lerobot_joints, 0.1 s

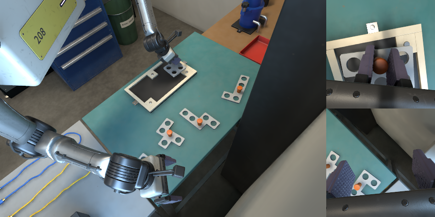R joints -21 -9 11 125 13 -72 149, 346 -233 209, 55 15 -82, 26 -97 0, 94. L joints 17 59 -86 103 -9 -60 -57, 279 389 74, 45 28 -85, 53 -85 0, 23. Torso joints 629. Base. Camera 420 -377 820, -18 52 -83, 98 14 -12
{"right_j1.pos": -21.1, "right_j2.pos": -9.3, "right_j3.pos": 11.0, "right_j4.pos": 125.0, "right_j5.pos": 13.0, "right_j6.pos": -72.0, "right_j7.pos": 149.3, "right_grip.pos": 100, "left_j1.pos": 16.8, "left_j2.pos": 59.5, "left_j3.pos": -86.0, "left_j4.pos": 102.9, "left_j5.pos": -9.4, "left_j6.pos": -59.8, "left_j7.pos": -57.4, "left_grip.pos": 24, "t1.pos": 629.4, "forward.pos": 0.0, "left.pos": 0.0, "turn_left.pos": 0.0}

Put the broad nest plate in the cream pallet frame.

{"right_j1.pos": -21.0, "right_j2.pos": -9.3, "right_j3.pos": 11.0, "right_j4.pos": 125.2, "right_j5.pos": 13.0, "right_j6.pos": -72.2, "right_j7.pos": 149.4, "right_grip.pos": 100, "left_j1.pos": 17.8, "left_j2.pos": 60.6, "left_j3.pos": -90.2, "left_j4.pos": 104.5, "left_j5.pos": -14.5, "left_j6.pos": -56.1, "left_j7.pos": -60.6, "left_grip.pos": 0, "t1.pos": 628.5, "forward.pos": 0.1, "left.pos": 0.1, "turn_left.pos": 0.0}
